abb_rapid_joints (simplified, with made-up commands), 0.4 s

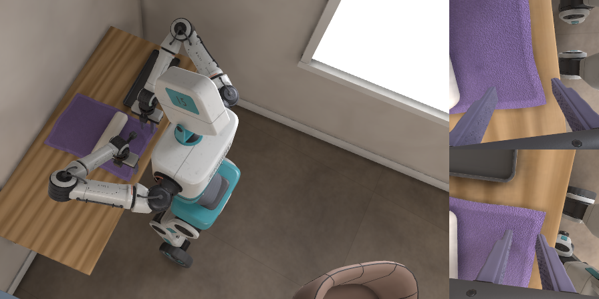R joints 110 27 -128 125 -91 54 -4, 328 -104 48, -1 5 -100, -99 -11 0, 36. L joints 107 29 -125 130 -97 57 15, 305 103 48, 1 -5 -100, -99 -11 0, 84. Torso joints 362. Base. Camera -224 606 1863, 10 -40 -91, -87 -49 12
T_ROB_R: MoveAbsJ [109.7,27.3,-128.0,125.1,-90.7,53.8,-4.2], v10, fine, tool0;
T_ROB_R: g_MoveTo 36.3;
T_ROB_L: MoveAbsJ [106.8,29.0,-124.9,130.2,-96.8,57.5,15.1], v10, fine, tool0;
T_ROB_L: g_MoveTo 83.9;
Set_torso [362.3];
Set_base [0.0,0.0,0.0];

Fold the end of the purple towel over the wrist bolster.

T_ROB_R: MoveAbsJ [109.5,27.2,-128.1,125.0,-91.0,53.7,-4.1], v10, fine, tool0;
T_ROB_L: MoveAbsJ [106.4,28.9,-125.0,130.0,-96.9,57.4,15.0], v10, fine, tool0;
T_ROB_L: g_MoveTo 43.9;
